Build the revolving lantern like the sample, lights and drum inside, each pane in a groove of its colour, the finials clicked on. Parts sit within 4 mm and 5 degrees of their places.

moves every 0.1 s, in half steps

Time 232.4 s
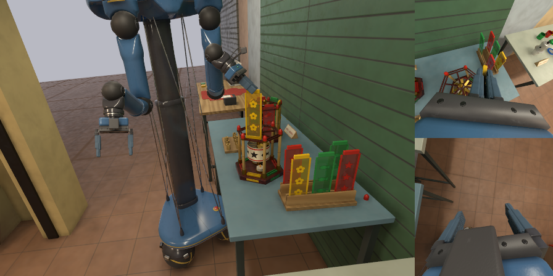C525 R409591425500585448409479465094e409576527 L542559485567567468456501410009e502574563

L502490499
L500492500
hold
hold
hold
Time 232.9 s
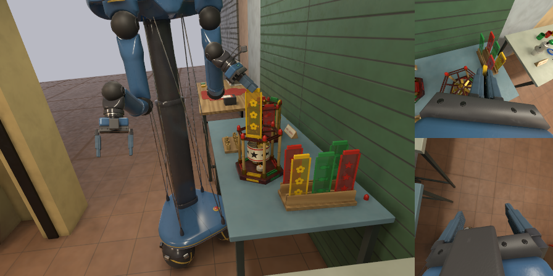C525 R409591425500585448409479465094e409576527 L542558485567567468456501410009e502574562

L500498500
hold
hold
hold
L501502502498502499500
L501504504
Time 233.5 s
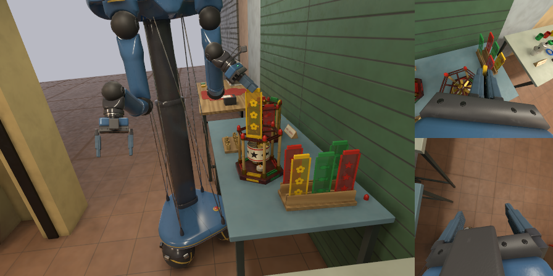C525 R409591425500585448409479465094e409576527 L542558485567566467455500411009e502574562

L501506504
L500508500
L500508500
L500508500
L500512500
